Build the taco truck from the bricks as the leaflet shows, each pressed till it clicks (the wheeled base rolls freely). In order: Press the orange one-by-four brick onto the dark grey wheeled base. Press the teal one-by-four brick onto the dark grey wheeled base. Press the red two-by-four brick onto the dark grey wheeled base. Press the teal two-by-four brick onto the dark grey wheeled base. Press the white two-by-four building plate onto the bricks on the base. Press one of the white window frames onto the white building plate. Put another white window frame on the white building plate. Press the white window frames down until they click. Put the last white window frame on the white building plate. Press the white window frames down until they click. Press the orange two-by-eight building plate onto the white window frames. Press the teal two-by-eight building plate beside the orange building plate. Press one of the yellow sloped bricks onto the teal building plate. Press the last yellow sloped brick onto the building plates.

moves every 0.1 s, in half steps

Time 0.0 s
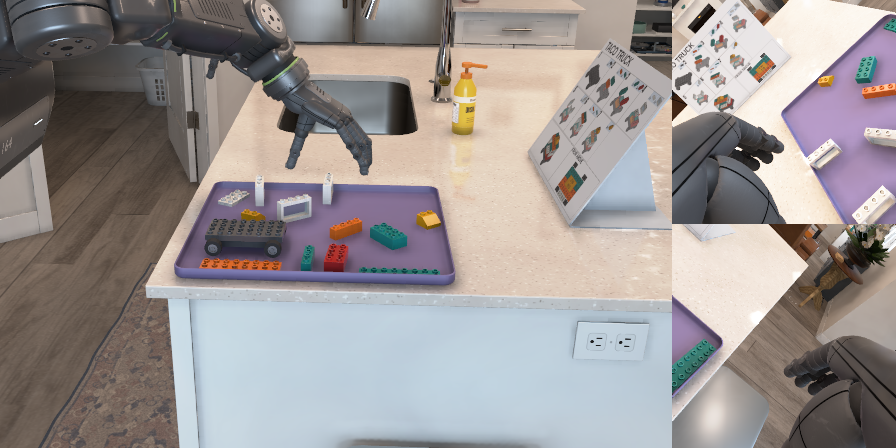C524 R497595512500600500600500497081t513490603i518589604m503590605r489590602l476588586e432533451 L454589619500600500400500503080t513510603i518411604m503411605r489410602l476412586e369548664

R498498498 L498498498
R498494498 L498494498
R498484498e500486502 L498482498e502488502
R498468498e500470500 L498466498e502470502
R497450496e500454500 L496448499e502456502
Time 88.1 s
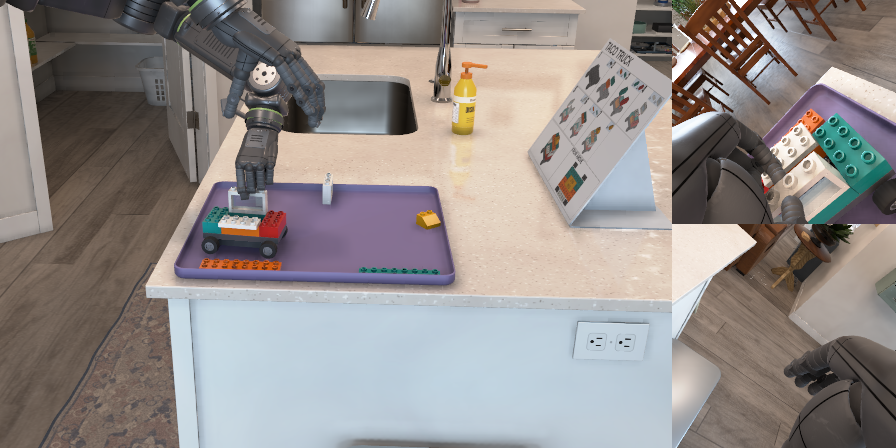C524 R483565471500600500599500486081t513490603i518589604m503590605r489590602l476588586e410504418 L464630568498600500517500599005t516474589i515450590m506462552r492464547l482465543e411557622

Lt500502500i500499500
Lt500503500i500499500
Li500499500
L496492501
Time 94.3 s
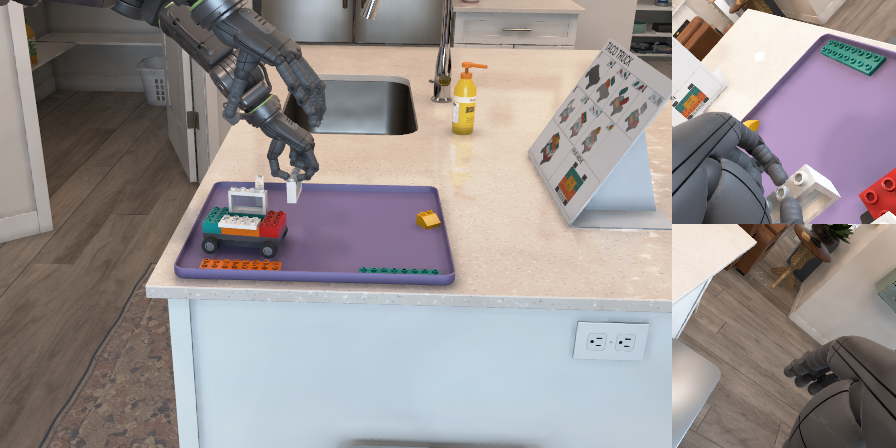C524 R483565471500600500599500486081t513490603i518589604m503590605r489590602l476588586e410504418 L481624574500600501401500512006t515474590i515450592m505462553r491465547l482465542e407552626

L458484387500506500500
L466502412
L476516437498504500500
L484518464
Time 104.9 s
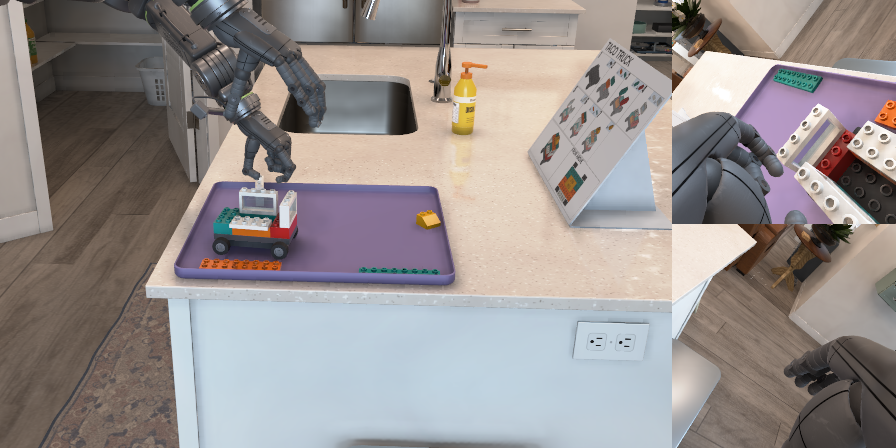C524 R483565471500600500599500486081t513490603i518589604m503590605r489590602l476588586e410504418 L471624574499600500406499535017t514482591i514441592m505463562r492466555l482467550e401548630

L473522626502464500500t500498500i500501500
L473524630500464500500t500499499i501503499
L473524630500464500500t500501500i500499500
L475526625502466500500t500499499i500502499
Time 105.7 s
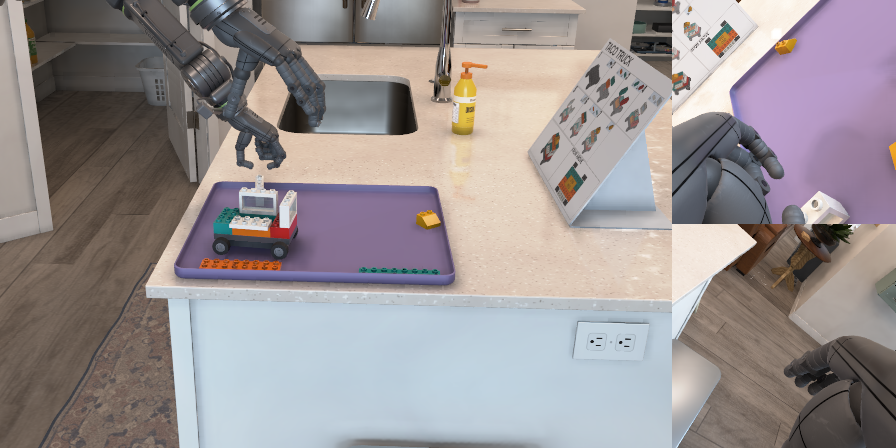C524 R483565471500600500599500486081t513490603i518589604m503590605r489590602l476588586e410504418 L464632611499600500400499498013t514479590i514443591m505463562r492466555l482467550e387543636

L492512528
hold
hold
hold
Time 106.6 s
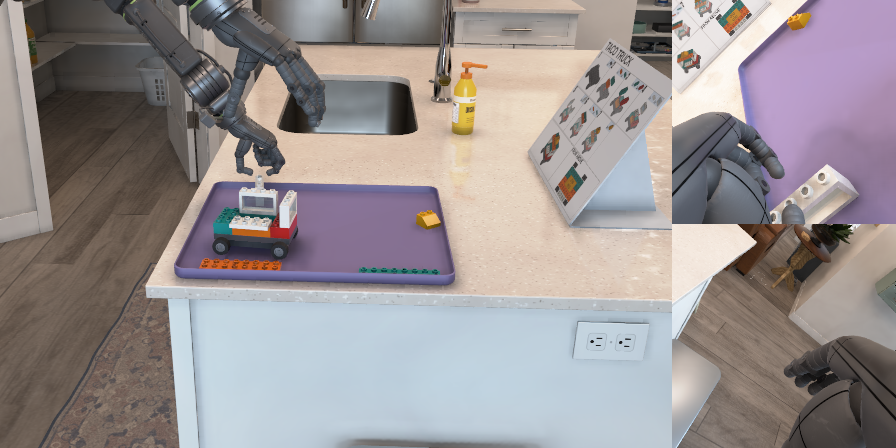C524 R483565471500600500599500486081t513490603i518589604m503590605r489590602l476588586e410504418 L464638615499600500400499491013t514479590i514442592m505463562r492466555l482467550e388544636

L498524498t500495500i500505500
L496516499i501505500
L496508499i501505500
Li501505500
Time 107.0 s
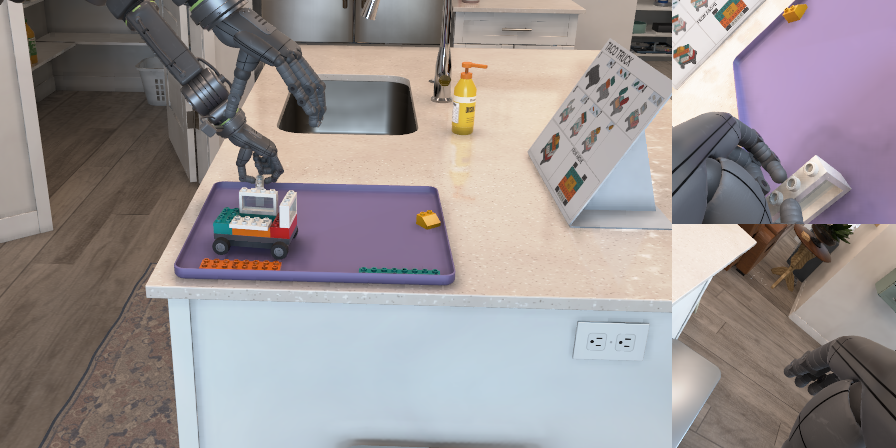C524 R483565471500600500599500486081t513490603i518589604m503590605r489590602l476588586e410504418 L463641615499600500400499491006t514474590i515447592m505463562r492466555l482467550e389546635

Li500505500
Lt500501500i500502499
R498500498 Lt501498498i501503497m500500498r500500499l500500499
L498500498t501495497i501505496m500500497r500500497l500500498
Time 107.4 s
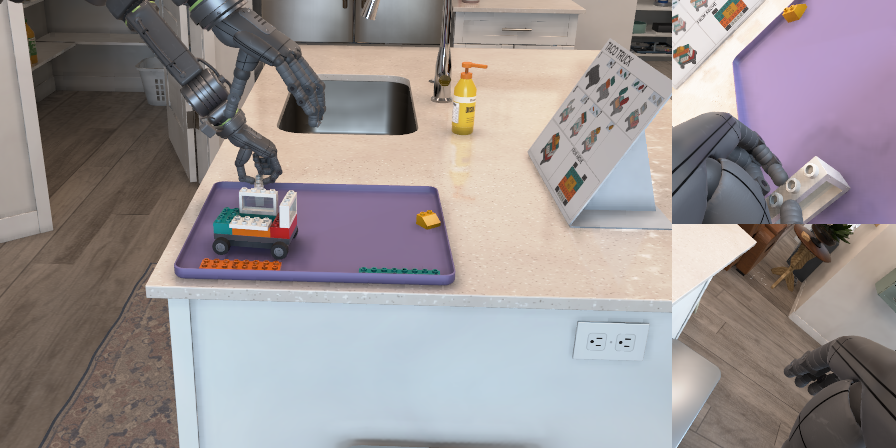C524 R483565471500600500599500486081t513490603i518589604m503590605r489590602l476588586e410504418 L463641615499600500400499491006t514475590i515450591m505463562r492466555l482467550e389546635

Lt501494497l501500498
Lt501494498i501506498m500500497l501500498
Lm500500497r500500498l501499498
Lr500500498l500500498
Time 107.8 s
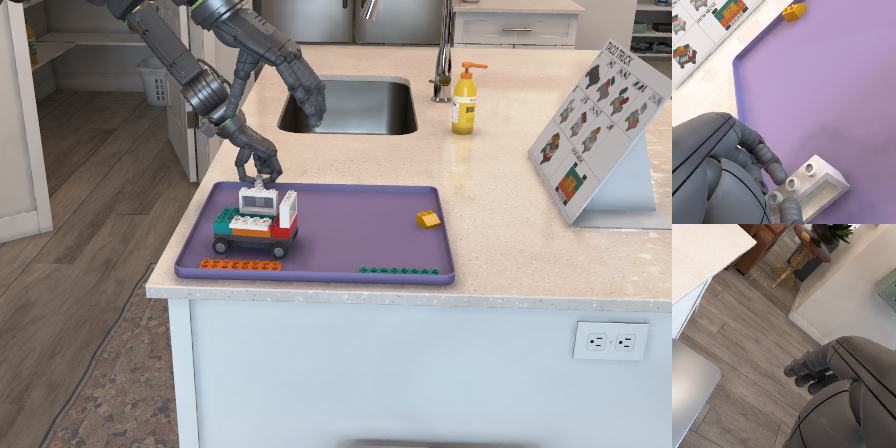C524 R483565471500600500599500486081t513490603i518589604m503590605r489590602l476588586e411504418 L463641615499600500400499491005t515474590i516450591m505463558r492466552l483467547e389546635

Lm500500497r500500498l500500498
hold
Lm500500498r500500498l500500498
L498494498m500500498r500500498
L497486494
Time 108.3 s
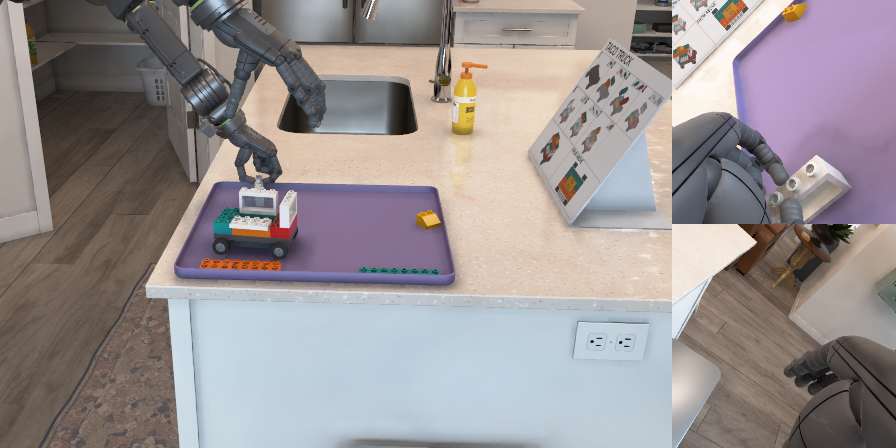C524 R483565471500600500599500486081t513490603i518589604m503590605r489590602l476588586e411504418 L463641615499600500400499491005t515474590i516450592m505463554r492467549l482467544e389546635

L495466479500504500500
L490446459500508500500t501493497i501507497m500499499r500499499l500499499
L483428432500512500500
L480416408500514500500
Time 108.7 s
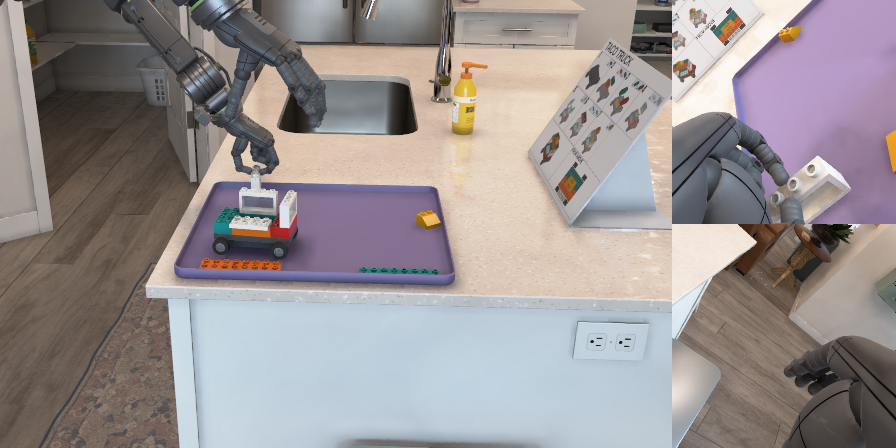C524 R483565471500600500599500486081t513490603i518589604m503590605r489590602l476588586e410504418 L462633608499600500400499495005t515474590i516450592m505462553r492466548l482466543e387543636

L475414392500514500500
L474416385500514500500
L473422379500514500500m500500499r500499499l500499500
L472430373500514500500
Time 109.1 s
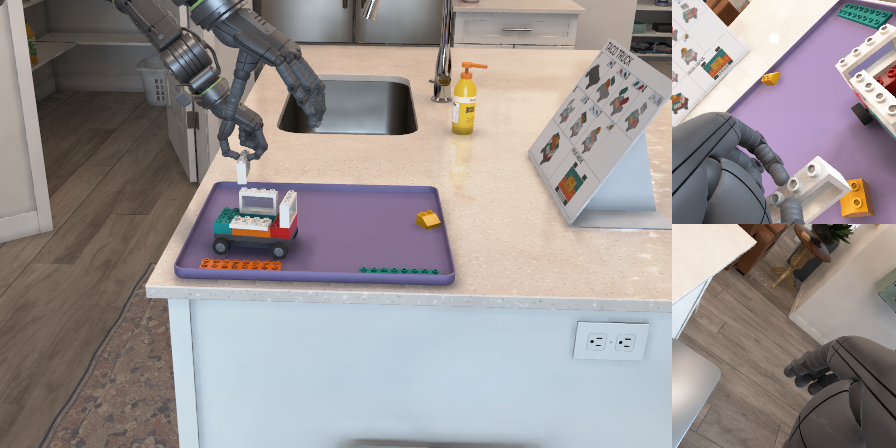C524 R483565471500600500599500486081t513490603i518589604m503590605r489590602l476588586e411504418 L459622593499600501400499501005t515474590i516450592m505462553r492466548l482466543e386541636

L472446367500516500500
L470468367498516500500e556526481
L472506383498516500500
L477540404500514500500
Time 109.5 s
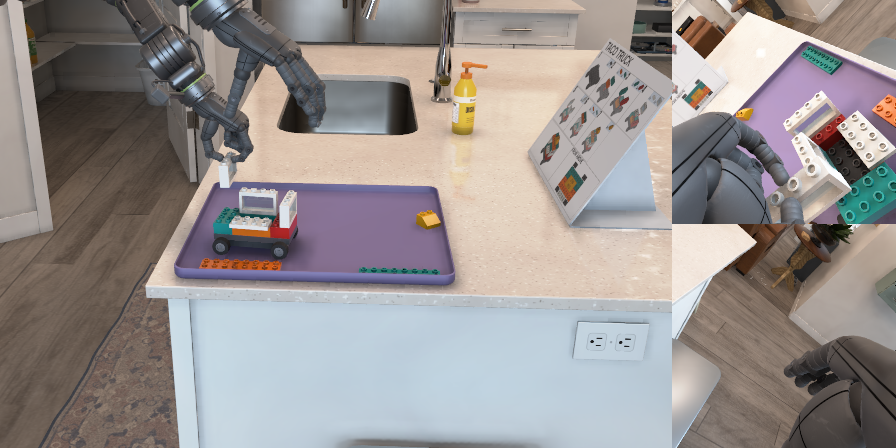C524 R483565471500600500599500486081t513490603i518589604m503590605r489590602l476588586e411504418 L455616573499600501400499510005t515474590i516450592m505462552r492465547l482465543e393545634

L484560438500510500500
L490562463500508500500
L493544483
hold
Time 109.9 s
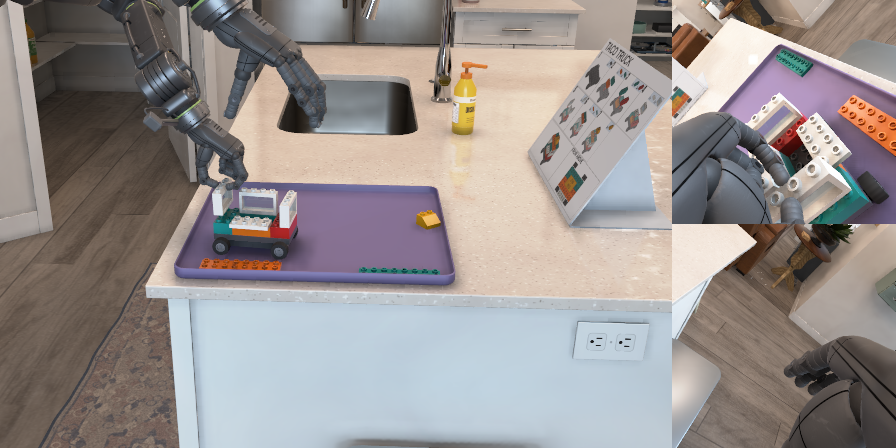C524 R483565471500600500599500486081t513490603i518589604m503590605r489590602l476588586e411504418 L454625565499600501401499515005t515474590i516450592m505462552r492465547l482465543e399551631

hold
hold
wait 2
L498500502496498503500
L498502502495498505500
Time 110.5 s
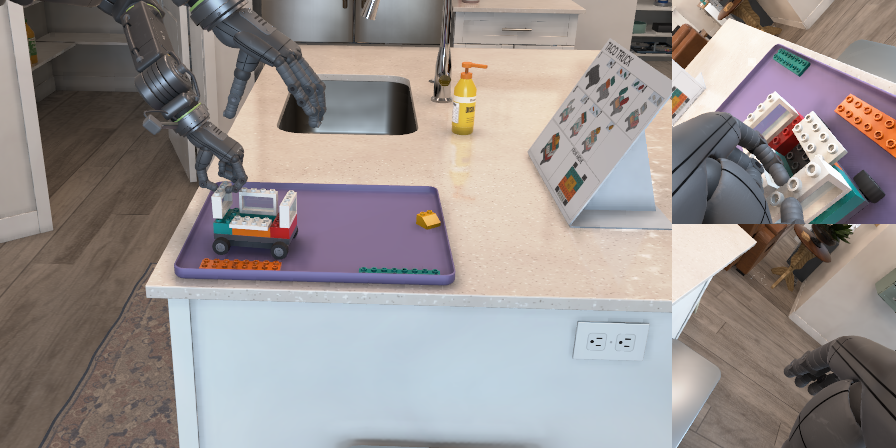C524 R483565471500600500599500486081t513490603i518589604m503590605r489590602l476588586e411504418 L453626564499600500401499515005t515474590i516450592m505462552r492465547l482465543e399551630

L499504504
L498506502
L498506500
L498506498
